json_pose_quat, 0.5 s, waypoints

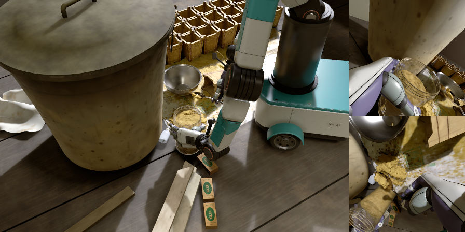R 300 81 127, 24 96 -14, 5 -15 -99, 0, tips 16 41 121, 24 53 121, 6 55 122, -8 29 64, -17 31 56. L 387 253 134, 15 -89 -44, -98 -19 6, 93, tips 11 11 120, 22 -113 114, 3 -106 122, -13 -105 119, -28 -97 101. Camera 183 1193 1204, 18 -67 -72, -98 -22 -4
{"right": {"position": [0.300, 0.081, 0.127], "rotation": [0.649, -0.751, 0.059, -0.106], "gripper": 0.000, "thumb": [0.016, 0.041, 0.121], "index": [0.024, 0.053, 0.121], "middle": [0.006, 0.055, 0.122], "ring": [-0.008, 0.029, 0.064], "little": [-0.017, 0.031, 0.056]}, "left": {"position": [0.387, 0.253, 0.134], "rotation": [0.355, 0.665, -0.528, 0.391], "gripper": 0.093, "thumb": [0.011, 0.011, 0.120], "index": [0.022, -0.113, 0.114], "middle": [0.003, -0.106, 0.122], "ring": [-0.013, -0.105, 0.119], "little": [-0.028, -0.097, 0.101]}}

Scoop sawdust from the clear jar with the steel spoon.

{"right": {"position": [0.299, 0.080, 0.131], "rotation": [0.655, -0.746, 0.048, -0.106], "thumb": [0.017, 0.053, 0.116], "index": [0.022, 0.046, 0.118], "middle": [0.006, 0.051, 0.120], "ring": [-0.008, 0.029, 0.063], "little": [-0.017, 0.031, 0.057]}, "left": {"position": [0.387, 0.253, 0.135], "rotation": [0.355, 0.665, -0.527, 0.391], "gripper": 0.091, "thumb": [0.012, 0.007, 0.120], "index": [0.022, -0.114, 0.114], "middle": [0.004, -0.098, 0.124], "ring": [-0.012, -0.104, 0.119]}}
